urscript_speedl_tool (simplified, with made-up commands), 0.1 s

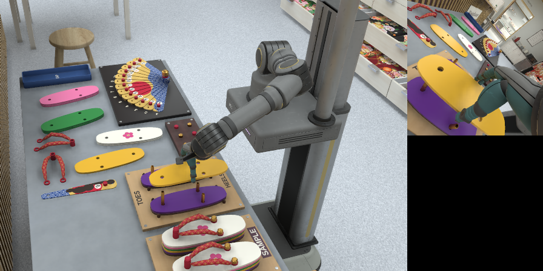R -3 864 1001, -3 100 1, -33 -2 94, 76, tips 13 -3 104, 18 86 105, 3 85 105. Base. Camera 984, 3 60 80, 100 -5 0

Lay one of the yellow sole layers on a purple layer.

speedl(in_tool([0.000, 0.000, 0.000, 0.00, 0.00, 0.00]), a=5)
rq_move(23)
set_thumb([0.000, 0.000, 0.000])
set_index([0.000, 0.000, 0.000])
set_middle([0.000, 0.000, 0.000])
set_base([-0.010, 0.031, 0.00])
